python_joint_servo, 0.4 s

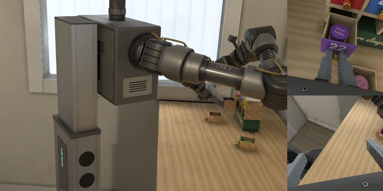R joints 74 59 -49 130 -65 32 -102, 392 -176 329, -10 78 -62, 99 12 -1, 110. L joints 82 25 -118 89 -7 -29 -77, 682 75 78, 67 -44 -60, -55 -84 -1, 12. Torso joints 714. Base. Camera -557 -1207 693, 49 81 -32, 86 -51 4
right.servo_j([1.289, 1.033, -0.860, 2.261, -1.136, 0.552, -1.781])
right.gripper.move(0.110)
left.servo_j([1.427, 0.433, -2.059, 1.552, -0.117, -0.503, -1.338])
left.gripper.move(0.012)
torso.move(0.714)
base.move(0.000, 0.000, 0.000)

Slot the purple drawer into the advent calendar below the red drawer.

right.servo_j([1.289, 1.033, -0.860, 2.260, -1.136, 0.552, -1.782])
left.servo_j([1.425, 0.418, -2.050, 1.521, -0.123, -0.482, -1.331])
left.gripper.move(0.000)
